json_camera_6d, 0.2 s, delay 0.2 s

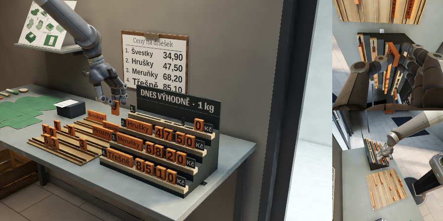R -224 -29 1358, 25 89 39, 54 -46 70, 7, tips 0 2 169, 30 39 178, 0 32 179, -30 37 178. Camera 1517, 0 -94 -34
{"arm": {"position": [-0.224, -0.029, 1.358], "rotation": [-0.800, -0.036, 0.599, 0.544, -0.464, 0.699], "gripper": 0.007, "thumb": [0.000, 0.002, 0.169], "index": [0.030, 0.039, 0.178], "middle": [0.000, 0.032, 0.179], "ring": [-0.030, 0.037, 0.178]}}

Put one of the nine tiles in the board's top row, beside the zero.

{"arm": {"position": [-0.135, -0.037, 1.315], "rotation": [-0.801, -0.033, 0.597, 0.530, -0.501, 0.684], "gripper": 0.000, "thumb": [0.000, 0.002, 0.168], "index": [0.030, 0.038, 0.178], "middle": [0.000, 0.028, 0.178], "ring": [-0.030, 0.037, 0.178]}}
